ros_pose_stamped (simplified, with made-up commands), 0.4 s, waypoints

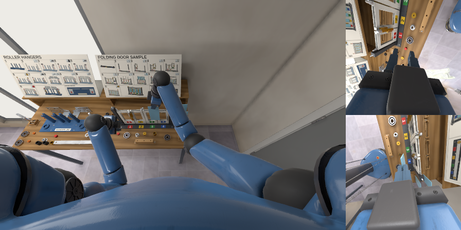R 529 114 364, 4 29 -96, 100 1 5, 3. L 435 324 293, 39 0 -92, -92 -1 -39, 30. Base. Head 0 58. Camera 100 0 956, 53 0 -85, 0 -100 0
right_pose: {position: {x: 0.5287, y: 0.1142, z: 0.3644}, orientation: {x: -0.692, y: -0.707, z: -0.121, w: 0.088}}
right_gripper: {position: 0.0030}
left_pose: {position: {x: 0.4345, y: 0.3241, z: 0.2934}, orientation: {x: -0.696, y: 0.690, z: -0.142, w: 0.139}}
left_gripper: {position: 0.0302}
base: {forward: 0.0000, left: 0.0000, turn_left: 0.000}
head: {pan: -0.001, tilt: 1.012}

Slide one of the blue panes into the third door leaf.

right_pose: {position: {x: 0.5631, y: 0.1663, z: 0.4028}, orientation: {x: -0.698, y: -0.704, z: -0.093, w: 0.092}}
right_gripper: {position: 0.0000}
left_pose: {position: {x: 0.4347, y: 0.3232, z: 0.2930}, orientation: {x: -0.698, y: 0.688, z: -0.139, w: 0.141}}
base: {forward: 0.0000, left: -0.0001, turn_left: 0.000}
head: {pan: -0.007, tilt: 1.014}
